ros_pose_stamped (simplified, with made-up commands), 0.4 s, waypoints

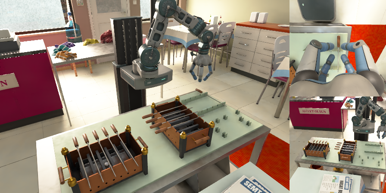R 334 271 127, 0 -1 -100, 70 71 0, 36, tips 0 -28 157, 27 0 157, 0 28 157, -27 0 157. Base. Camera 1155 -561 623, -78 40 -49, 48 88 -3
pose: {position: {x: 0.3338, y: 0.2709, z: 0.1267}, orientation: {x: 0.378, y: 0.926, z: -0.004, w: 0.004}}
gripper: {position: 0.0364}
thumb: {thumb_x: 0.0000, thumb_y: -0.0278, thumb_z: 0.1571}
index: {index_x: 0.0272, index_y: 0.0000, index_z: 0.1572}
middle: {middle_x: 0.0000, middle_y: 0.0277, middle_z: 0.1574}
ring: {ring_x: -0.0272, ring_y: 0.0000, ring_z: 0.1573}
base: {forward: 0.0000, left: 0.0000, turn_left: 0.000}

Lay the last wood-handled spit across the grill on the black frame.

pose: {position: {x: 0.3324, y: 0.2737, z: 0.0384}, orientation: {x: 0.385, y: 0.923, z: -0.001, w: 0.000}}
thumb: {thumb_x: 0.0000, thumb_y: -0.0271, thumb_z: 0.1571}
index: {index_x: 0.0275, index_y: 0.0000, index_z: 0.1571}
middle: {middle_x: 0.0000, middle_y: 0.0277, middle_z: 0.1573}
ring: {ring_x: -0.0270, ring_y: 0.0000, ring_z: 0.1572}
